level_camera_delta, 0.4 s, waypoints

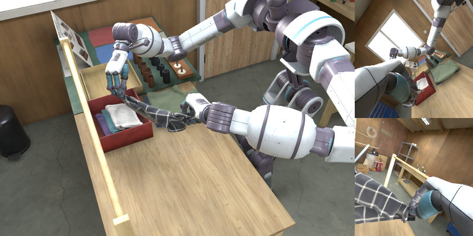R -265 829 987, 3 93 -37, -43 -32 -85, 0, tips 23 52 154, 31 69 155, 5 60 154. L 11 828 827, -33 91 25, 34 36 -87, 0, tips 18 -48 154, 26 -63 155, 5 -60 155. Base. Camera 1221, -3 71 71, 100 4 0

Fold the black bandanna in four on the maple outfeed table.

R514553500504500484500t501527488i498482492m501492495 L511464501514498492500t506472489i503520492m501508495 B500500500
